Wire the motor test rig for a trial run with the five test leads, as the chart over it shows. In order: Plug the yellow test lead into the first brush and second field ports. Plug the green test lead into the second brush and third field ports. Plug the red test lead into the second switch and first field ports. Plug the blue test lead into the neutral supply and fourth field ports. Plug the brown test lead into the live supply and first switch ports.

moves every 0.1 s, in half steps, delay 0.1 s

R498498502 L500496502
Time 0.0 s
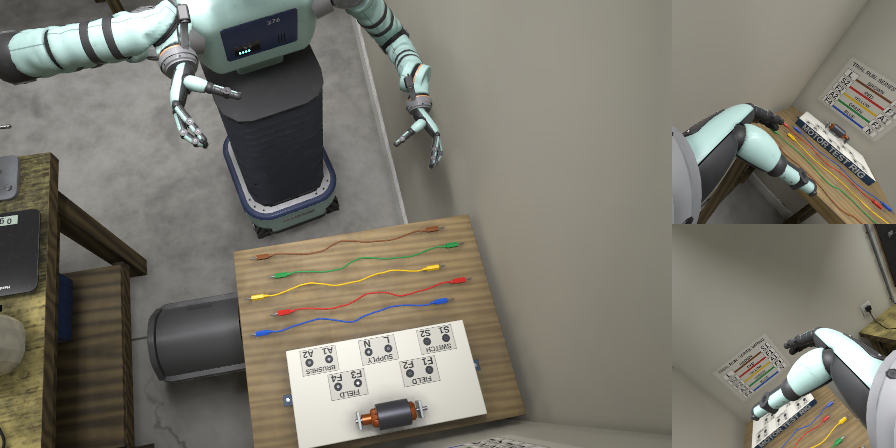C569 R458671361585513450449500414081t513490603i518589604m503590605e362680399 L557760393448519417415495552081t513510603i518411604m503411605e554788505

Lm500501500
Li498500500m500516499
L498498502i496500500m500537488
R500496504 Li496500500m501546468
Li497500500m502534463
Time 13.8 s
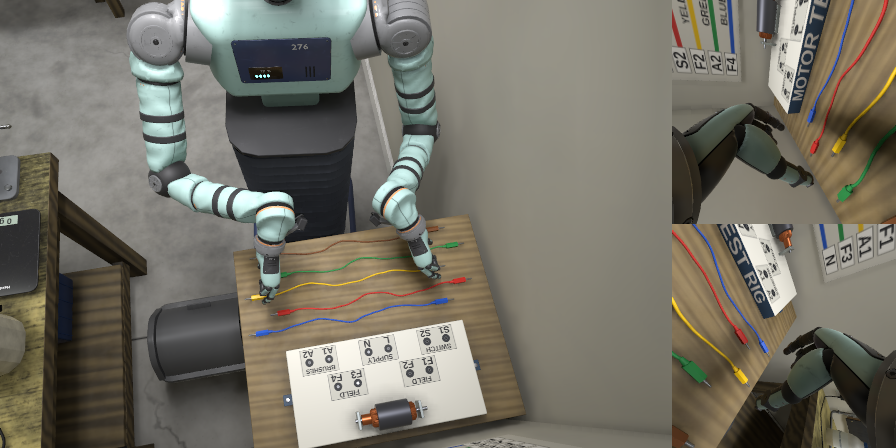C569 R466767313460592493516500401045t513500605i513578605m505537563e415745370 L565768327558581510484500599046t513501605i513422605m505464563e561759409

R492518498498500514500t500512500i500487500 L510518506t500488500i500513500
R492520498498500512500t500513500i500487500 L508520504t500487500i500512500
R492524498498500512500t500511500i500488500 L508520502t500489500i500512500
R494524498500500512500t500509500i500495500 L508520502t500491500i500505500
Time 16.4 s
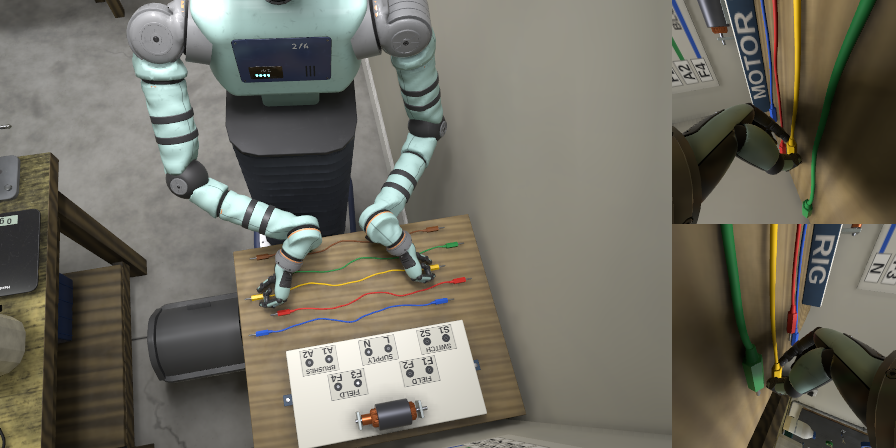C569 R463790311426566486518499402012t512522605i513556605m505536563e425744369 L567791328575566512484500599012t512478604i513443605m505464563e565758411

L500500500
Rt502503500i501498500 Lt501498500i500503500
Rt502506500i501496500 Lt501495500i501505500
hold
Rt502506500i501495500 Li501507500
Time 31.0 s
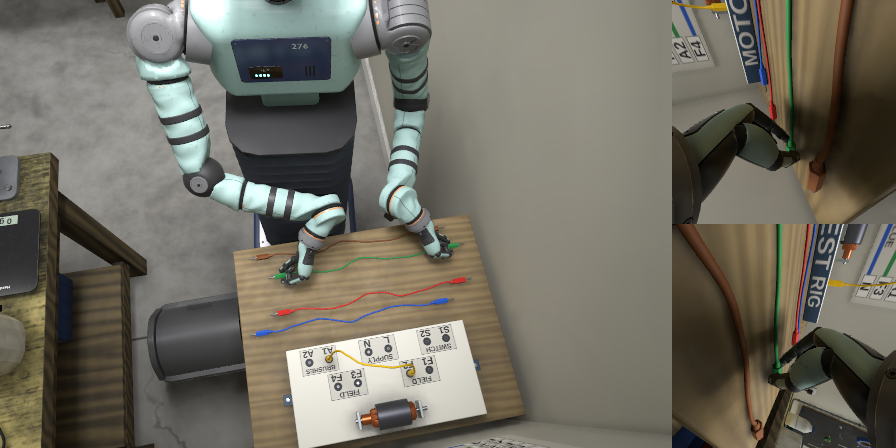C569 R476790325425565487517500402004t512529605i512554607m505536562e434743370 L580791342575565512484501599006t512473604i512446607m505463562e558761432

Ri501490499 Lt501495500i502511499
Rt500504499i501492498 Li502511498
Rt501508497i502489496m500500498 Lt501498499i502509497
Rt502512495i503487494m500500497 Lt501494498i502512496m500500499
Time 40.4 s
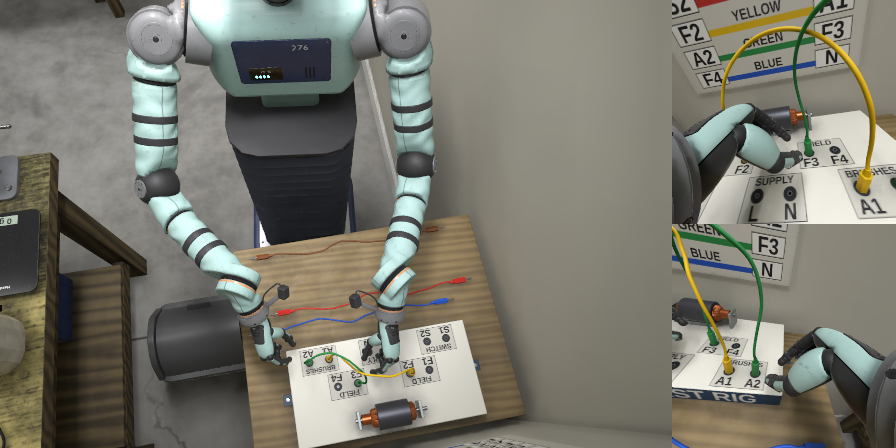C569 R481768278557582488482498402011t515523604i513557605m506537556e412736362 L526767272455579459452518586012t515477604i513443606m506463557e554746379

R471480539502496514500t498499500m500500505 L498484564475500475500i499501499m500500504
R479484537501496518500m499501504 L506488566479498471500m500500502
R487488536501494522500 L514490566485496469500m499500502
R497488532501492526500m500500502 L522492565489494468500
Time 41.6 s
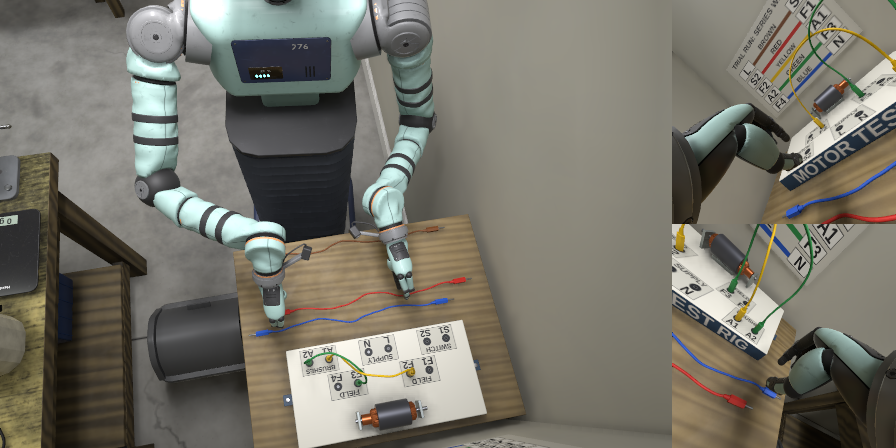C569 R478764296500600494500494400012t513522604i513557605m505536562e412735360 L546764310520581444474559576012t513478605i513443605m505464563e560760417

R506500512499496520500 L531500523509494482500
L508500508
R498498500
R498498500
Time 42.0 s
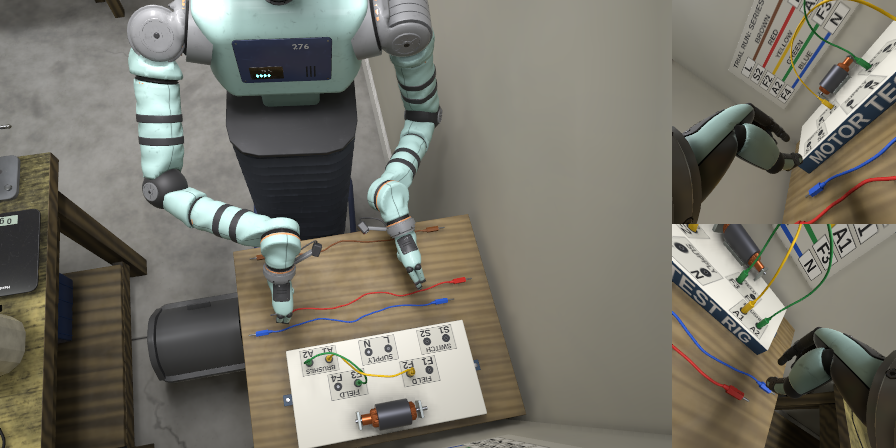C569 R479764298488599494503494400012t513522604i513557605m505536562e417733358 L553765314531580449478558579012t513478605i513443605m505464563e564760421

L498496502
hold
Le490504502
Le472508507
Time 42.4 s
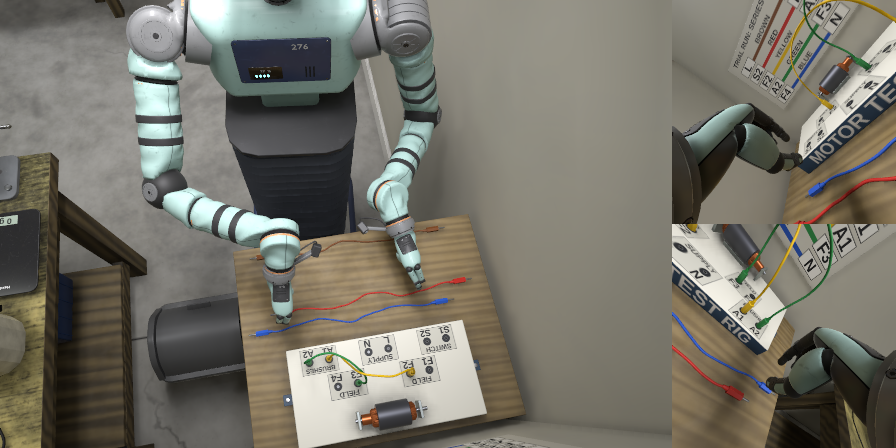C569 R479764298488599494503494400012t513522604i513557605m505536562e417733358 L552765314531580449478558579012t513478605i513443605m505464563e564760421

Le462510509
hold
hold
hold
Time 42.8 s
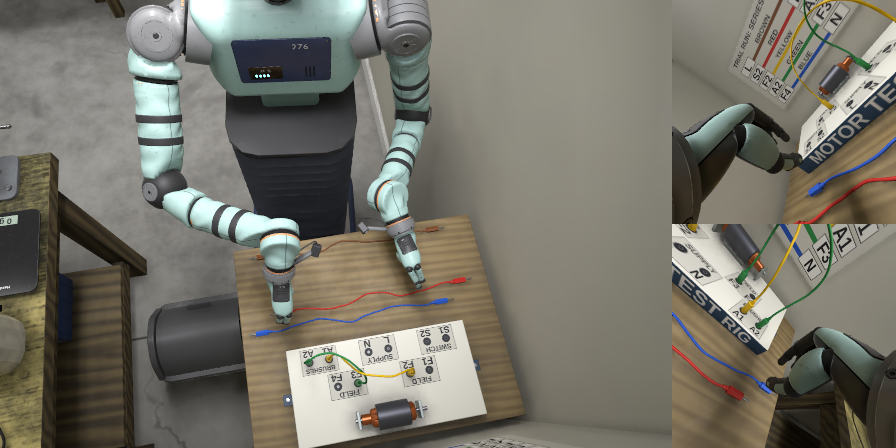C569 R478764298488599494503494400012t513522604i513557605m505536562e417733358 L552765314531580450478558579012t513478605i513443605m505464563e558761423

R504502508500496514500 L526502513508496488500
R508508512501492528500 L553506524519492477500
R506510512501492532500 L565508524523492475500
R504512510499494530500 L565512520527492479500
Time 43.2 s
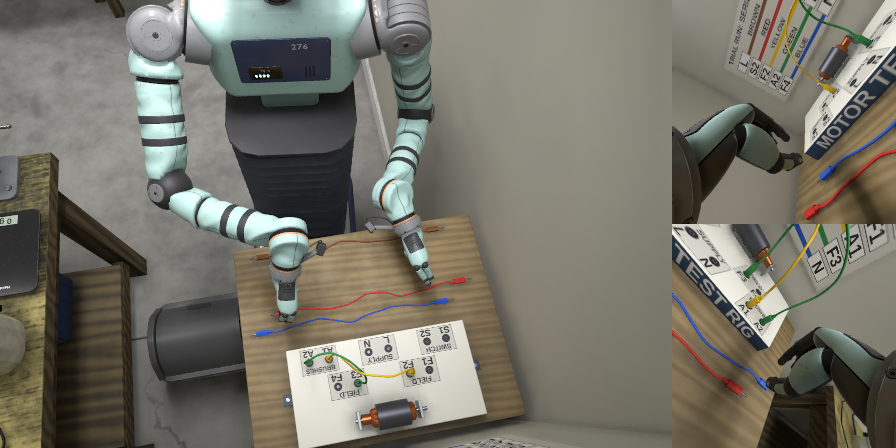C569 R479766299475597494508495400012t513522604i513557605m505536562e420733358 L560766317542581458481553583012t513478605i513443605m505464563e560761423

R500516510499494528500 L560516516531492481500
R498518508501494526500 L554516510531494483500
R498522506501494524500 L548520506532496487500
R498526506499494522500 L542524501534496491500
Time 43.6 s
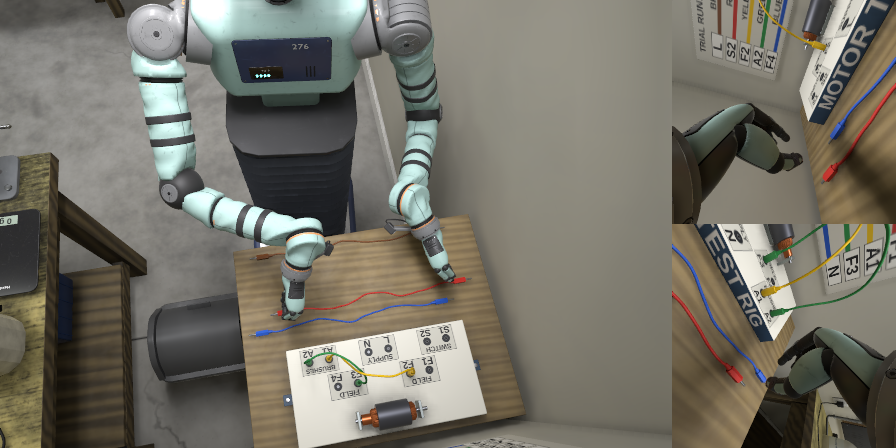C569 R479770301456589492513498401012t513522604i513557605m505536562e426733358 L574770321554581479483535592012t513478605i513443605m505464563e564760422

R498530506499496518500 L534528497534496493500e511492462
R500532506500496514500 L526530495534498495500
R500530504500496512500 L516528495532500499500
R498526504502498508500e512496498 L508524494526500501500
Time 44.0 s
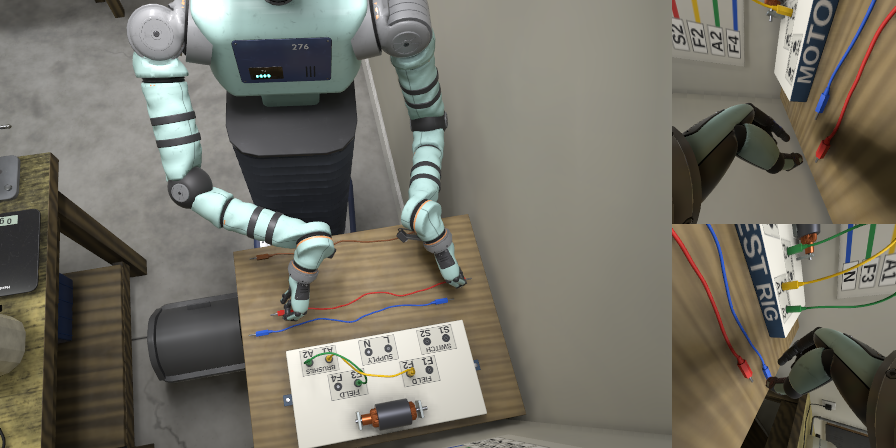C569 R478777301444582490517499401012t513522604i513557605m505536562e430733359 L582778320558581502483510598012t513478605i513443605m505464563e566758414

R498514502 L502514496516500501500
R498504502500500500500 L498504498
hold
hold
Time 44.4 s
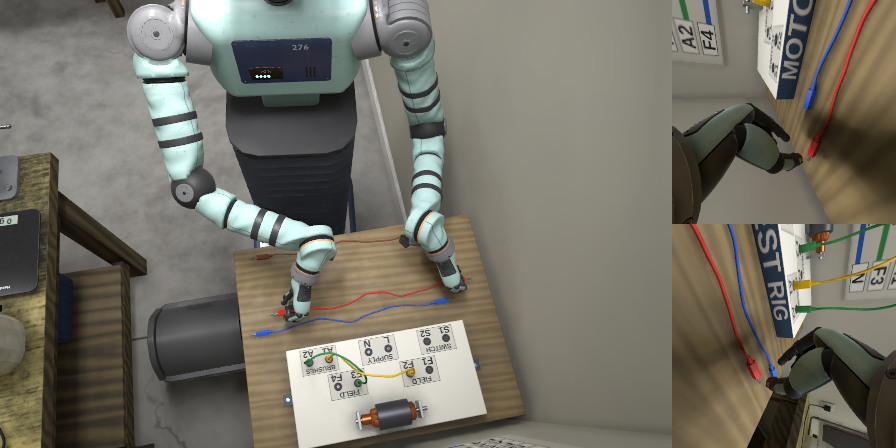C569 R478781301442581490517500401012t513522604i513557605m505536562e432732358 L583781319558581510483500599012t513478605i513443605m505464563e565757410

hold
hold
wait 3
R496498502
hold
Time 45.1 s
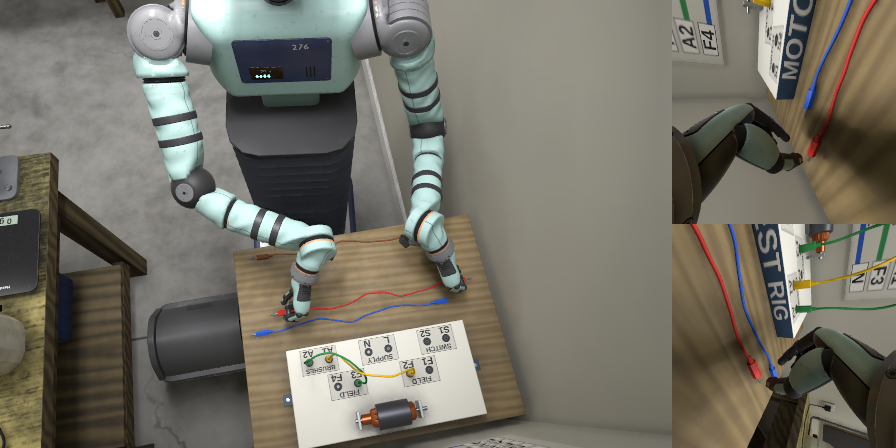C569 R478780301442581490517500401012t513522604i513557605m505536562e432733359 L583781319558581510483501599012t513478605i513443605m505464563e565757410

L498496500
hold
hold
R502510502495498516500 L494510504503500484500
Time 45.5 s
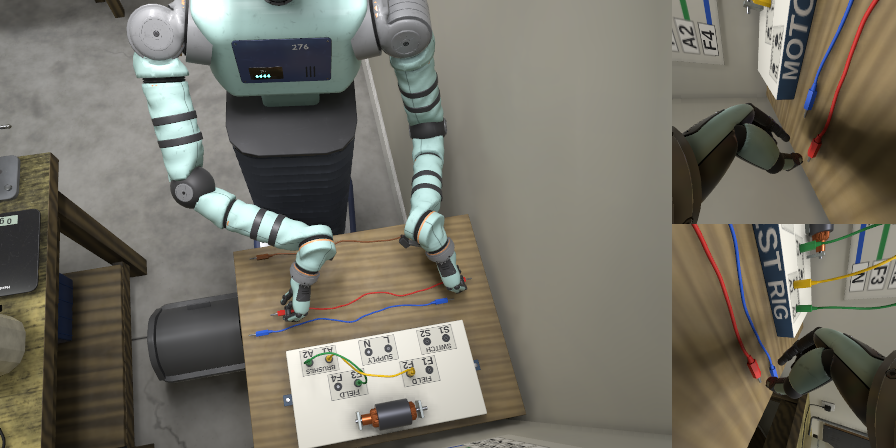C569 R478781301442581490517500401012t513522604i513557605m505536562e432733359 L583781319558581510483501599012t513478605i513443605m505464563e565757409

R504526504493498530500 L492526504505500470500
R506534506495498528500 L494534504505502472500
R504536506497498520500e550492510 L496534504505502478500
R500528504498500512500e536488503 L498528504502500486500
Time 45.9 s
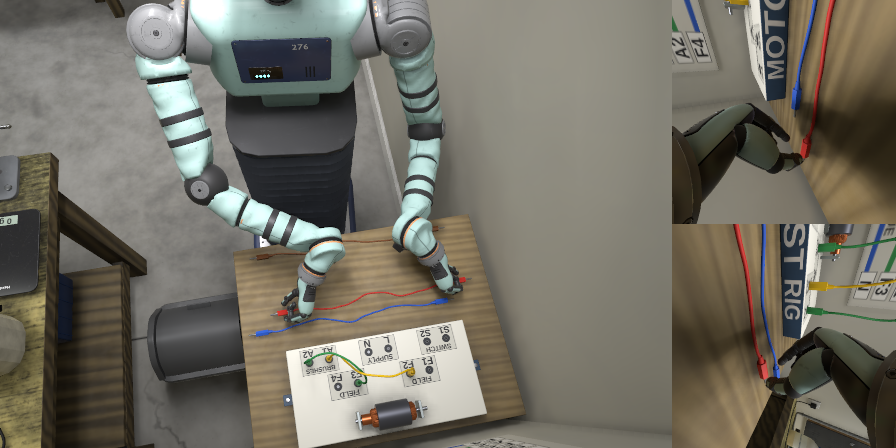C569 R479786302430570487518500402012t513522604i513557605m505536562e440733361 L582786320570570512484500599012t513478605i513443605m505464563e564758409

R498516502498500504500e520492501 L498518502
R498506502 L496508502
L496500502500500500500
R498500502500500500500
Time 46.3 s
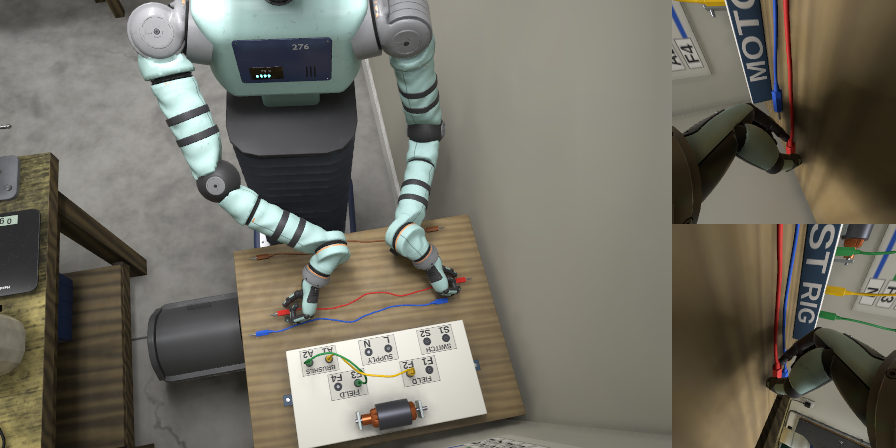C569 R479790302426566486518500402012t513522604i513557605m505536562e445731361 L582791320575565512483500599012t512478605i512443605m505464563e564758409

Ri500499500 Lt502500500
hold
Rt500502500i500497500 Lt502497500i501502500
Rt500504500i500495500 Lt501495500i500504500
hold
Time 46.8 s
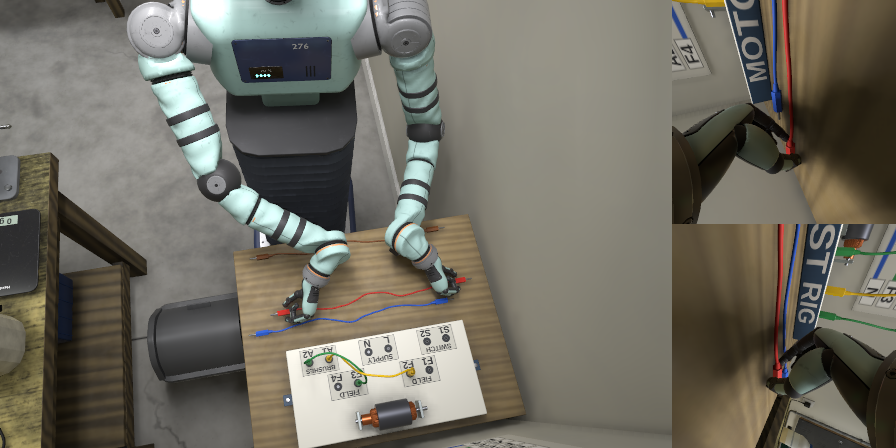C569 R479790302426565486518500402011t512523604i513556606m505536562e446731361 L582791320575565512483500599012t512478605i512443605m505464563e564758409

Rt501504501i501494500 Lt501495500i501505500
Ri501493500 Lt501495500i501506500
Rt500504500i501493499 Lt501495500i501507500
Rt500506499i501491499 Lt501495500i501508500
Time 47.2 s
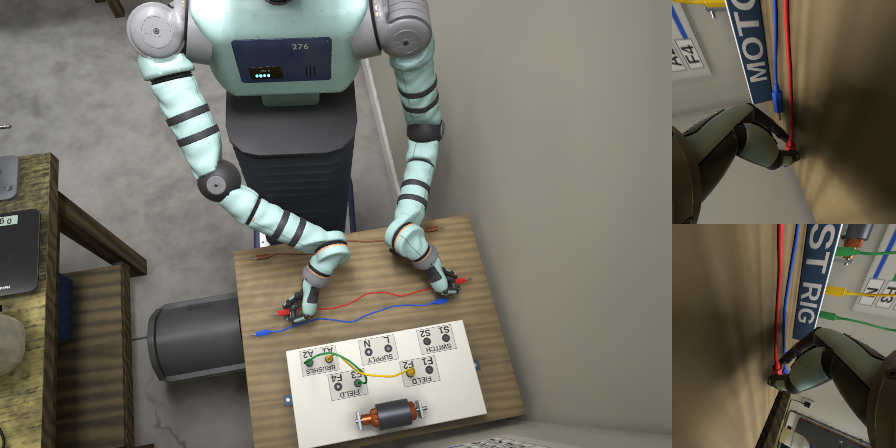C569 R479790302426565486518500402005t512526605i513552606m505536562e446731361 L582791320575565512483500599005t512472605i512445606m505464563e564758409

Rt500506499i501492499 Lt500495500i501509499
Rt501502500i501496499 Lt501495500i502511499
Rt501505498i501492497m500500499 Lt501497499i502509498
Rt501509497i502488496m500500497 Lt501493497i502512496m500500498
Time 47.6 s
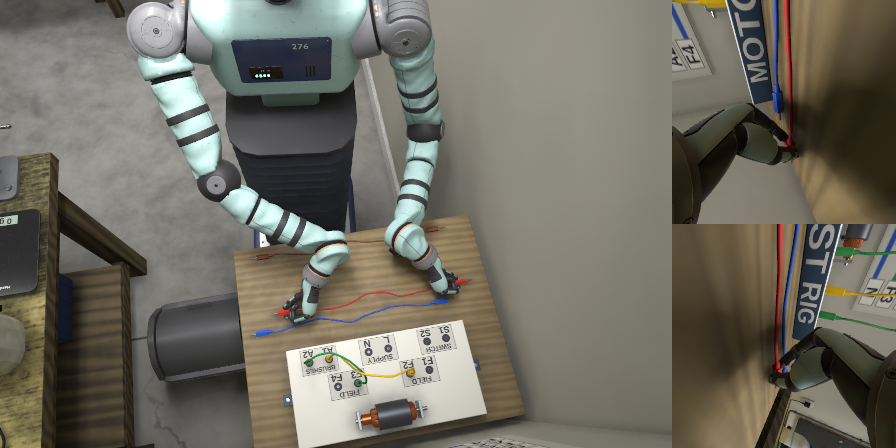C569 R479790302426565486518499402002t512529605i513550607m505536562e446731361 L582790320575565512484501599001t512469605i513448607m505464563e564758409

Rt501511496i502487495 Lt502489495i503516494m501500497
Rm500500497 Lt502488495
Rt501511497i502486495m500500497 Lm500500497
Lt501489496m500500497
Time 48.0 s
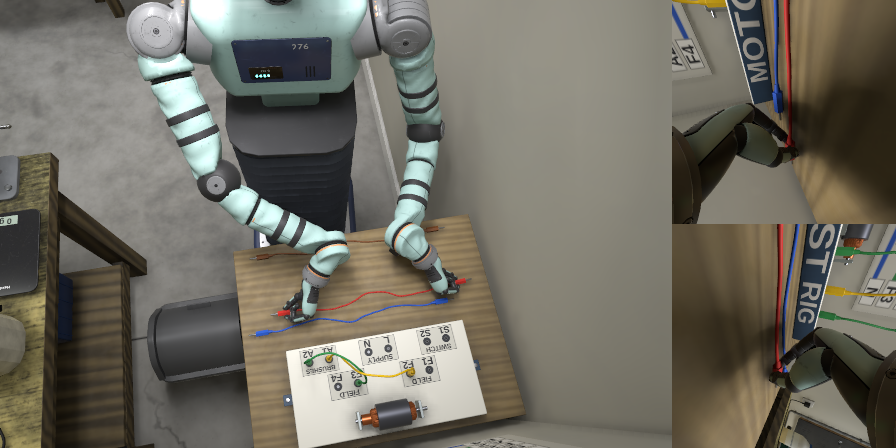C569 R479790302426565486518499402000t513530604i513549606m505537559e446731361 L582790320575565512484501599000t513469604i513449607m506464560e564758409

Rm500500497
Lm500500497
R498498504t502512496i503485495m500500498 L500498502t501488496i503517494
R498486504502508496500t501513495i503484494m500500498e500490492 L498486502500494504500t501487496m500500497
R500470506500516492500m500500498e502482486 L494470500500486508500t501487495i503518493
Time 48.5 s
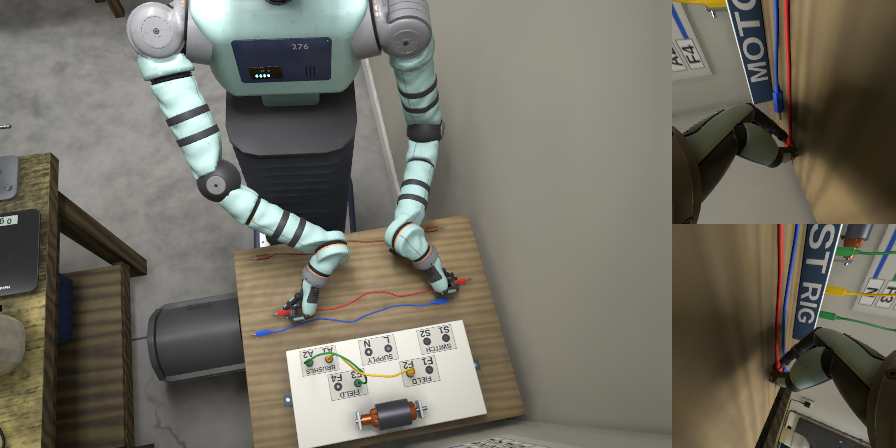C569 R479790302426565486518500402000t513530605i513549606m505537555e445731361 L582790320575565512484501599000t513468604i513449607m505463556e564758409

R502452506500522488500t501511496i502486495e501474482 L490452494498480512500t501487496i501514495m500500498
R504442508501528482500t501507498i501491497m500501498e499468478 L486442492495476516500i501515494m500499498
R508440510499526478500m500501499e493472478 L478438489493480520500t502486495i502516494e465498463
R512440512499522474500t502509497i501490496e487484484 L474440487493486524500t502485494i503515494e483492463
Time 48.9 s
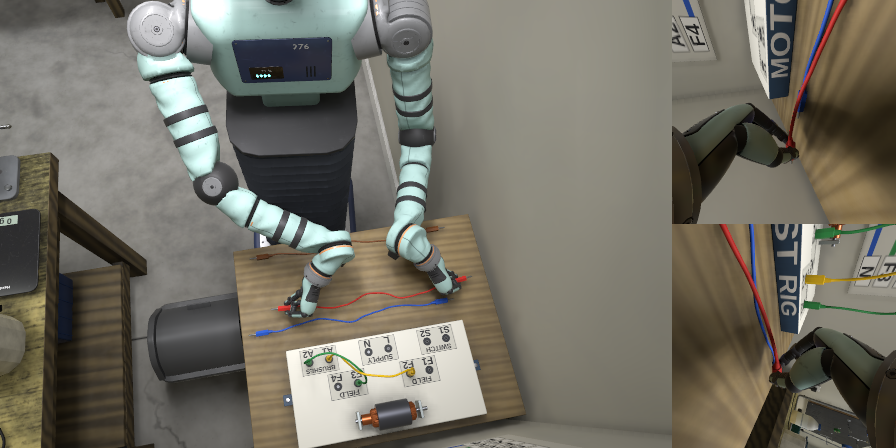C569 R480782303431572498502499400001t512529604i514549606m505537553e445726357 L580782319566572521470500595000t513470605i513451606m505463553e557758404

R516442511497518472500t502511497i501489496e482494489 L470442485491492528500e497488464
R518448511497514470500t502512496i501488495e482500493 L467444483489496530500t501489496i501511496e503488466
R518452511497512468500t502514495i502487495e480502493 L467450483489500530500t501493498i500507498e509488470
R520456511495510468500t502515495i502486495 L465454481489504532500t501492498m500500501e509486472
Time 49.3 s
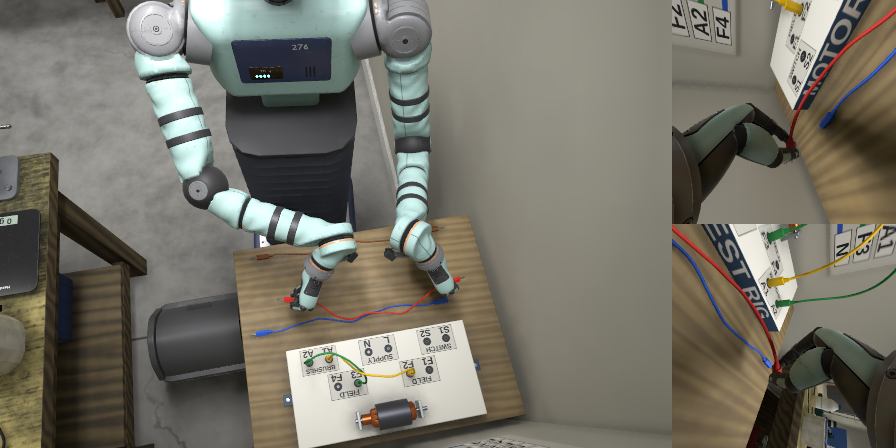C569 R484770305449586505488499401001t512529605i513548606m505538553e440724355 L573770315548586520463499593001t513470604i514451606m505462553e555756397

R520460509493508468500 L461458479489506532500i501508498e503486474
R520462507493506466500t502512496i502487495 L459462477489506532500m500500502e505486474
R520466505493506466500t502508498i502491497 L457466475489506534500e499488474
R522470503493508468500t501507498i501492497 L455468468489506534500e499486472
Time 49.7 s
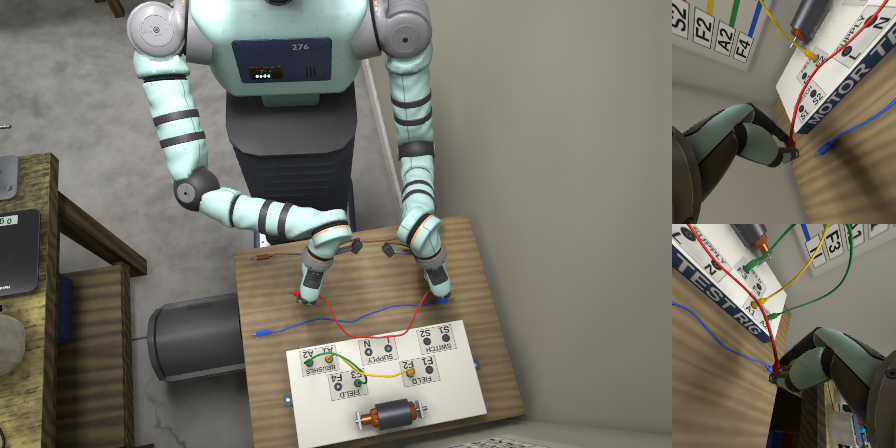C569 R490762307473596503481498402001t513530604i513549606m505538553e435725354 L564762309526596511467498594001t513470605i513450606m505462554e557753391

R522474499493508468500m500500501 L453472464489508532500e505482472
R524478495491508468500i501493498 L451476462491508534500t501491497i502510497e501484474
R524484495491508468500m500500501 L449482460491508534500t501490497i502511497
R526486493491508466500 L447486456491508534500t501489496i502512496m500500499
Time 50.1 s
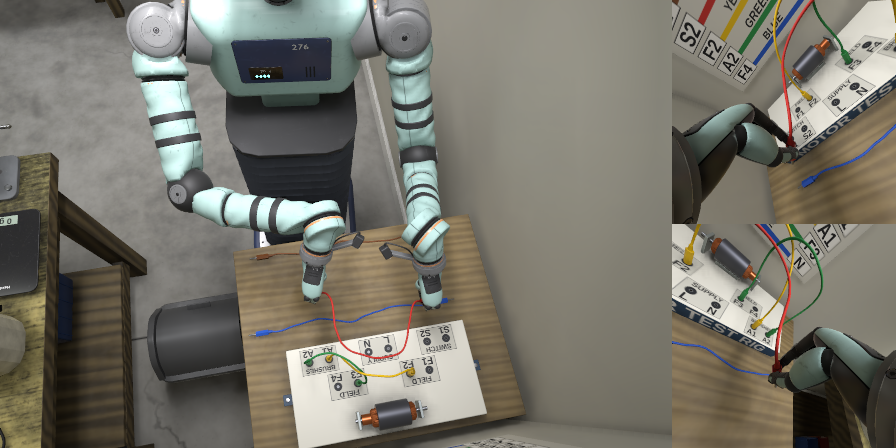C569 R496756306498600498475498403002t513529605i513549606m505538554e433725353 L553757301501600503473498596001t513470605i513450606m505462555e556750385

R526490489489508468500 L444488452491510532500t501487496i502514495e495482472
R527494485489508468500 L442492448491510532500t501486495i502515494e511478472
R529496485489508468500t501508498i502490497 L444496448491508534500t501485494i502516494m500500499e507478472
R529498483489508470500i502491497 L446498448491508532500i503515494
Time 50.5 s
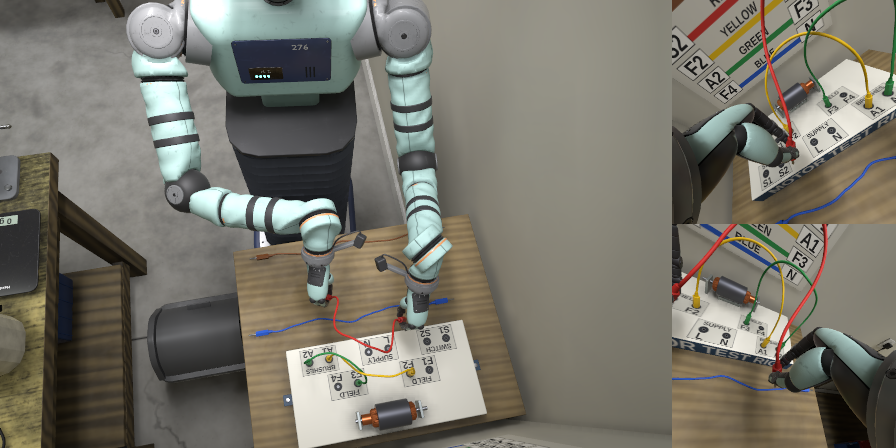C569 R504755303522597491468498405002t513529605i513549606m505538554e431726354 L540755290476597498480498598001t513470605i513451606m506462554e555746378

R525500485491508474500t501509497i502490496 L451500454493508528500t501485495
R518500489493506478500t501511496i501489496m500500499 L461500467495506522500
R510498494t501510497i501491497 L479498483496504512500
R502496500498500496500t501507498i501493498 L492498496t501487496i501513496
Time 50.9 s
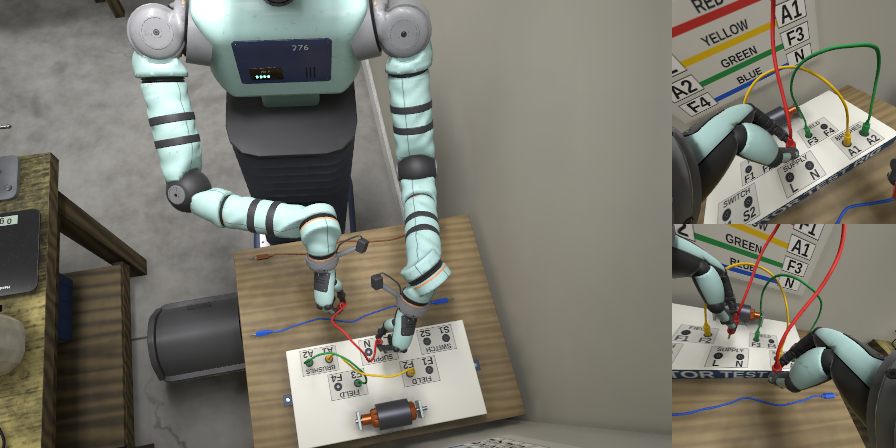C569 R510755299541590483463499407002t513529605i514548606m505538554e431727354 L529755279456590496486498599000t513470605i514451606m506462553e553742373

Rm500500501 Lt501491497i500509497
Lt501492497i500508497
Lm500500501
Li501508498
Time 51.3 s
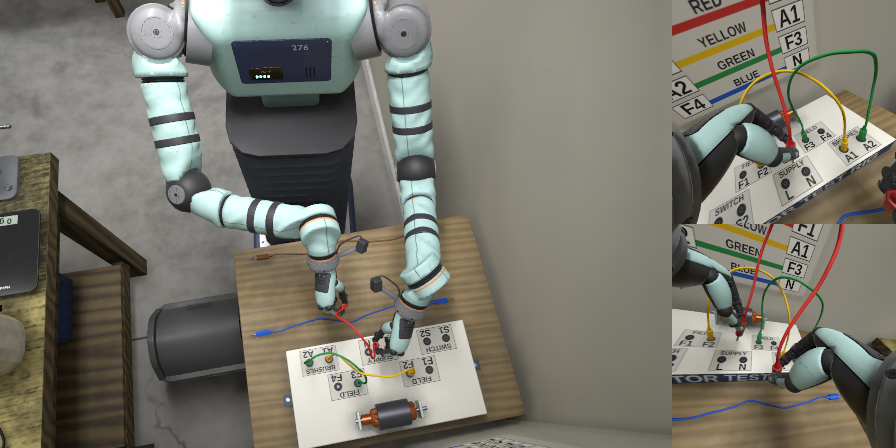C569 R511755298542589482463499407002t513529605i514549606m505538554e431727355 L528755279454589495487499599001t513470605i513450606m506462553e553742373

B505500508
B513500524
B523501541
B530502552
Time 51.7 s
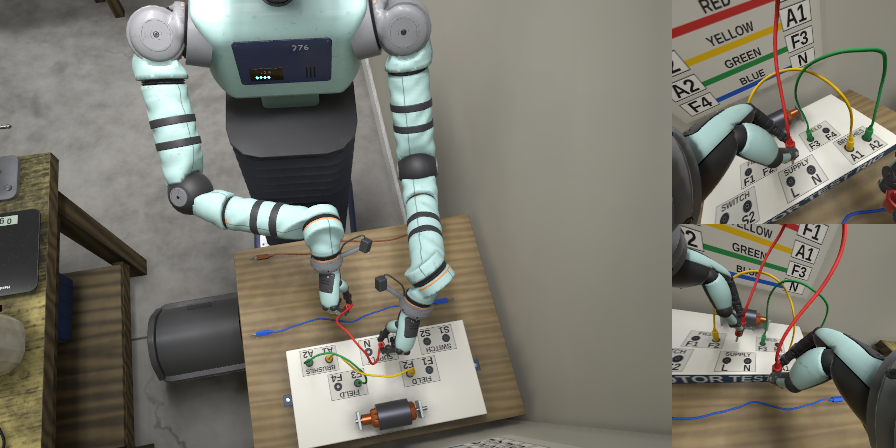C569 R515754298543589483466498406002t513529605i514549606m505538554e434727350 L533754279455589493483499599001t513469604i513450607m506462554e555742373

B532502556
B530502554
B524501543
B515500526
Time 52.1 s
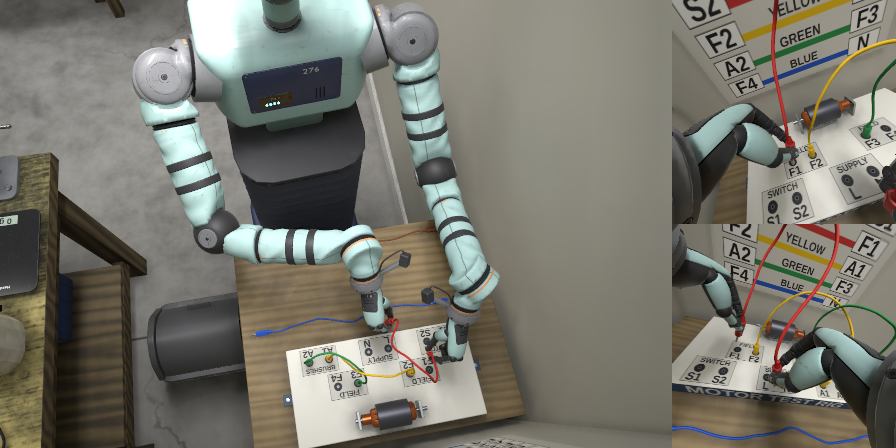C569 R538756290545589491482499402002t513529605i514549606m505538554e449727330 L560756274456589487467498595001t513469604i513450607m506462554e565742372

hold
hold
R494494506
L498498500
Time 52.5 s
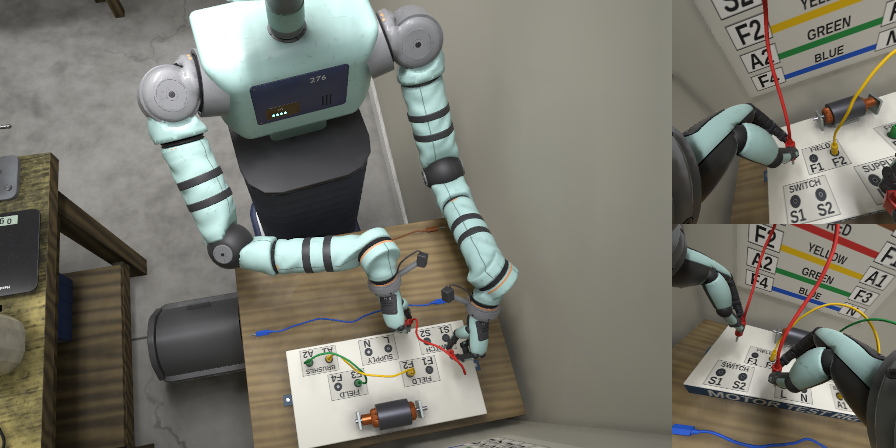C569 R545755290545589492486499401002t513529605i514549606m505538554e454728325 L567755275457589484463499593001t513469604i513450607m506462554e567742373

hold
hold
hold
hold
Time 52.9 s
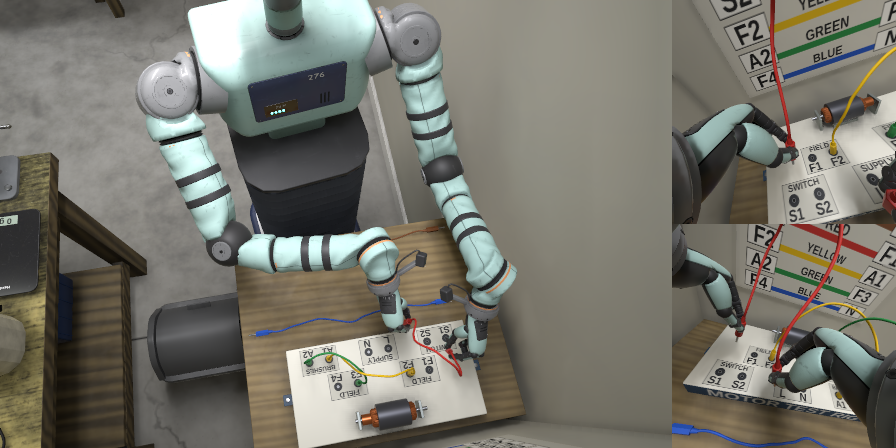C569 R545755290545589493486499401002t513529605i514549606m505538554e454727325 L567755275457589484463499593001t513469604i513450607m506462554e567742372

hold
hold
hold
hold
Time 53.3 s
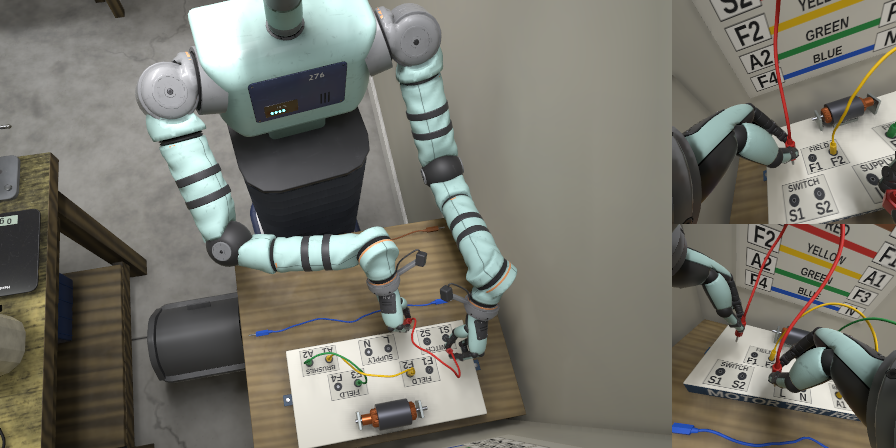C569 R544755290545589492486499401002t513529605i514549606m505538554e454727326 L566755275457589484463499593001t513469604i513450607m506462554e567742373

hold
R512500496498504490500 L486500486496502508500e508490492
R526504489499506480500 L477504469491504518500e512484488
R541514481499506476500 L477512469489504522500i502510497m500500501e502488486
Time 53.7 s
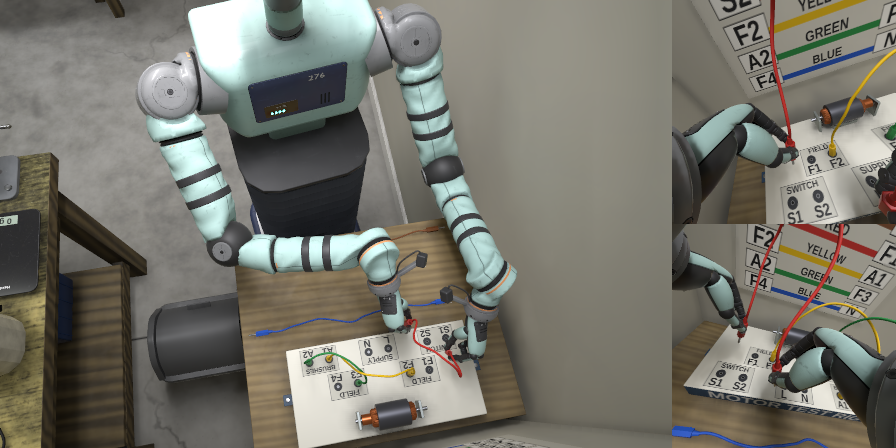C569 R546755289548587492485499401002t513529605i514549606m505538554e455727326 L565755274455588483464499593001t513469604i513450607m506462554e568741372

R547526478497504476500t502509498i501491497 L479524475489504522500t501491497i502511496
R541538479497502482500t502510497i501489496 L486538486491502518500t501492498i501510497m500500499
R531546485496500488500t502511497i501488496m500500499 L494548496496502510500i501509498m500500499
R516540493498500492500t502513495i502487495 L498540502498500504500i501508498e504502504
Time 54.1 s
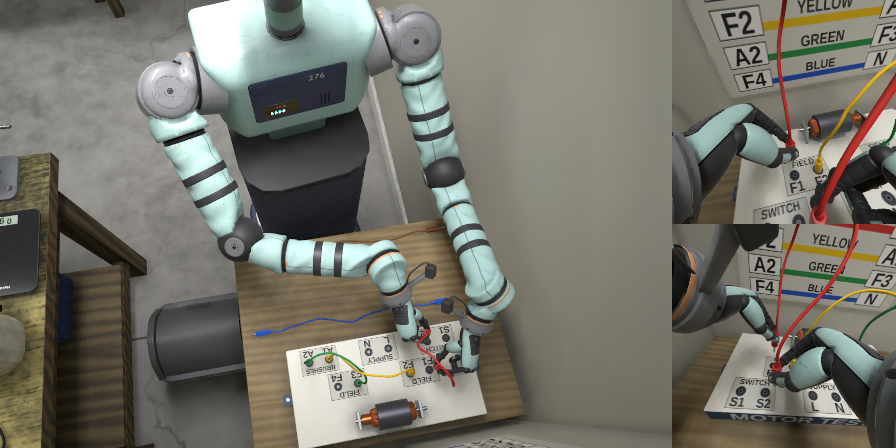C569 R556761284561579489482500402002t514529605i514549606m505538554e460727328 L561761268441578479467500594001t513470604i513450606m506462554e567740371

R506530498t501514495i502486495 L498528504m500500501e512498504
R500516500t501513496i502487496m500500499 L498516504e510496502
Rt501508497i501491497 L496504502
R496498502t501506498i501492497 L498498502500500500500
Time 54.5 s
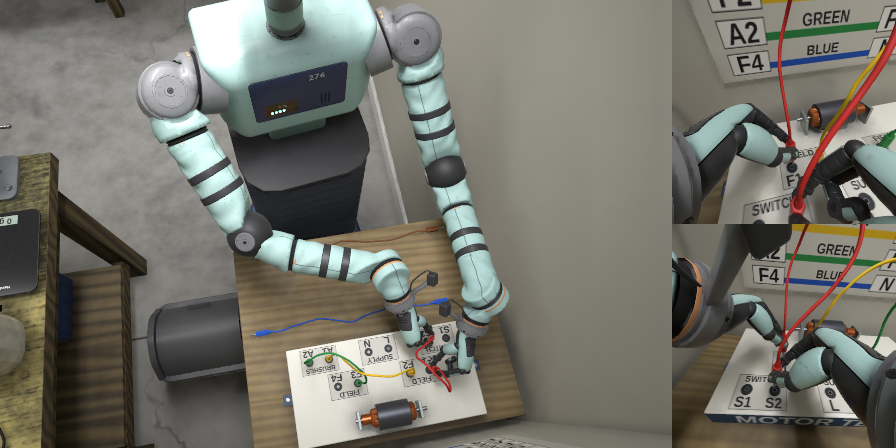C569 R559769283563576488482500402001t514530605i513549606m505538553e464727330 L561769268440577479467500594001t513470605i513450607m506462554e569740372

Rm500500501
Rt501508498i501493498
Rt500508498m500499502
R498498502 L498498502
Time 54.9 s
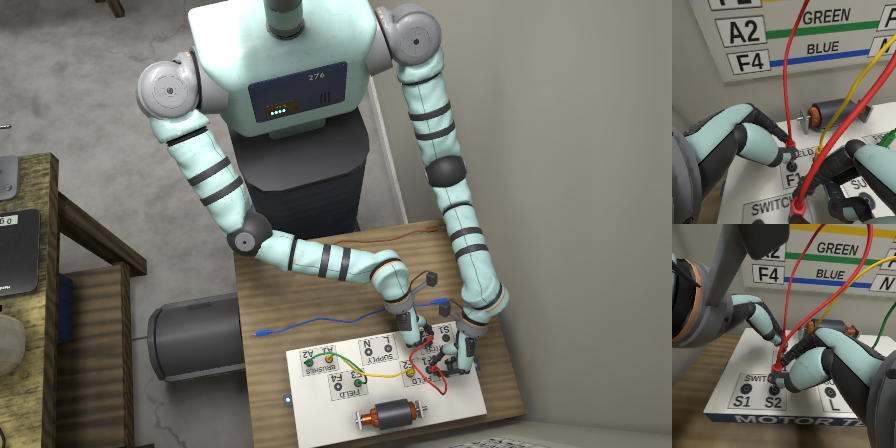C569 R559769283563576488482500402002t514529605i513548606m505538553e463727331 L561769268440577479467500594001t513470605i513450607m506462555e569740372

R500502502496500506500 L498502502496500498500
R500508502492500510500 L496504502494500496500
R500510502494500508500e516492503 L496508504496500496500
R498510502e512490498 L498510502
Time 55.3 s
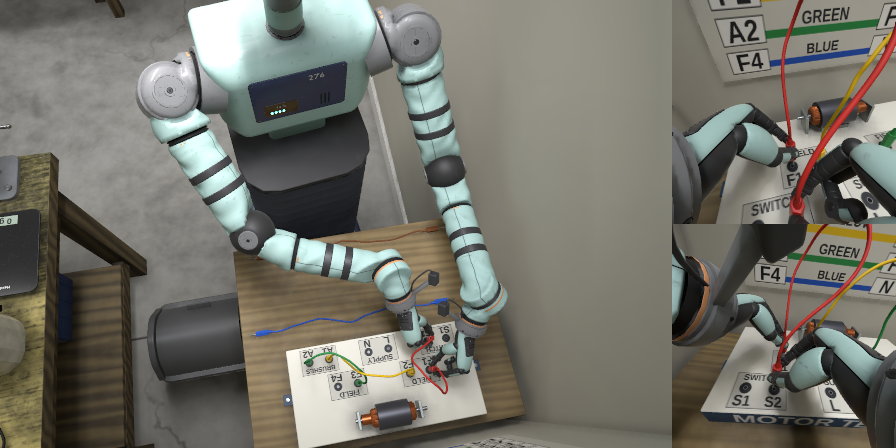C569 R559770283560578486482497402001t513529605i513549606m505537555e465727331 L561770267441577477467503594001t513470605i513450607m506462555e568741372

R498510502e508490498 L498512502500500498500
R498510502e508492498 L496508502
L496504502
hold
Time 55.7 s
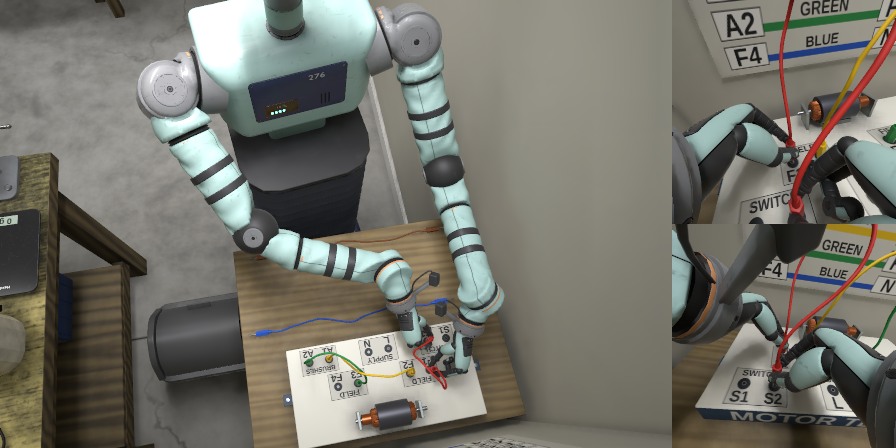C569 R559773283559579485482495402001t513529605i513549606m505537555e467725331 L561773268442578476467504594001t513470605i513450607m506462555e568742373

Rt500508498i502490497 Li502510497
Rt500507498i501492497 Li502509497
Rt500509497i501490496 Lt501490497i502511497
R498500502t501515495i503485494 L498500502t501484494i502516494
